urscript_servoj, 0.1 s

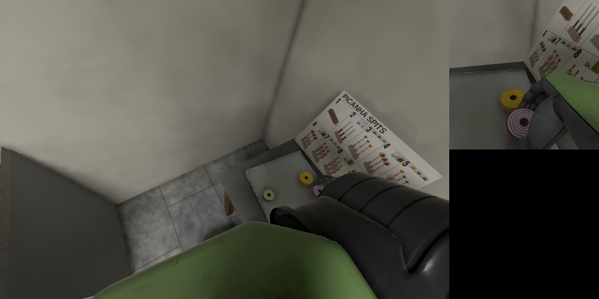R joints -45 48 68 23 88, 187 -483 50, 25 40 -88, 86 -51 1, 48, tips 16 16 124, 24 78 125, 6 80 125, -10 40 60. Torso joints 816. Base. Camera 110 -27 834, 46 -20 -87, -40 -92 0
servoj([-0.7890, 0.8326, 1.1920, 0.3961, 1.5397])
rq_move(127)
set_thumb([0.016, 0.016, 0.124])
set_index([0.024, 0.078, 0.125])
set_middle([0.006, 0.080, 0.125])
set_ring([-0.010, 0.040, 0.060])
set_torso([0.816])
set_base([0.000, 0.000, 0.0000])

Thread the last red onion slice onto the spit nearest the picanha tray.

servoj([-0.8155, 0.9548, 1.2559, 0.4450, 1.5510])
rq_move(167)
set_thumb([0.015, 0.024, 0.123])
set_index([0.024, 0.075, 0.125])
set_middle([0.006, 0.074, 0.125])
set_ring([-0.010, 0.041, 0.058])
set_base([0.000, 0.000, -0.0002])
